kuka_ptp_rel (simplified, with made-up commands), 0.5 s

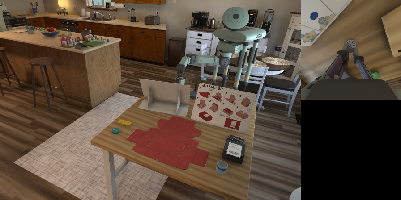R joints 42 94 -89 73 -87 92 -141, 841 -54 65, 0 0 -100, -14 -99 0, 11. Torso joints 613. Base. Camera 2201 1062 927, -59 -65 -48, -75 66 2

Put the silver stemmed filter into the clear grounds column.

PTP_REL {A1 0.38, A2 4.70, A3 3.34, A4 0.47, A5 3.63, A6 4.47, A7 0.75}
GRIP(7.2)
